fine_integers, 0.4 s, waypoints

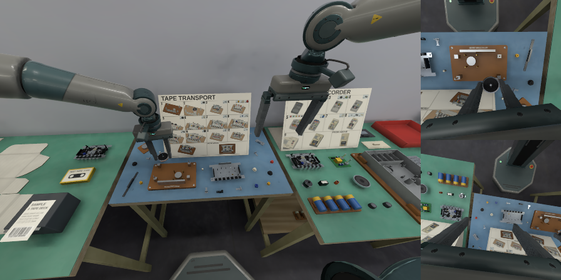R 459 -248 267, 0 0 -100, 0 100 0, 128. L 540 173 80, 1 1 -100, -13 99 1, 48. Base. Camera 137 -6 559, 71 -5 -70, -7 -100 0
45894,-24763,26698,1,-31392,-4,12800,53966,17329,8011,-1989,31281,169,4822,0,0,0

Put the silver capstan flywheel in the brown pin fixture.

45904,-24837,26702,1,-31396,-27,12800,47688,11071,6723,-1979,31364,93,4237,-5,1,-2
